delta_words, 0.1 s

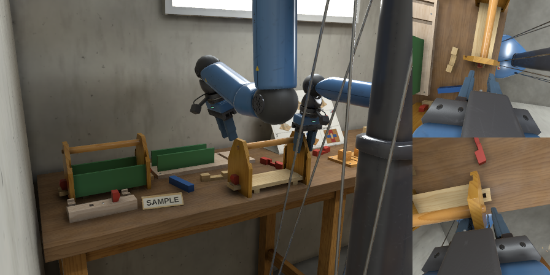R 341 331 1166, -7 99 12, 89 0 45, 45. L 73 258 1062, 30 94 16, 45 0 -89, 31. Base. Camera 457, 0 24 97, 100 0 0

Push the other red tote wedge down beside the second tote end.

R right 9 up 21 near 13 tipaway 0 open 4 L left 35 up 6 near 13 tipnear 1 tipleft 3 B500500500
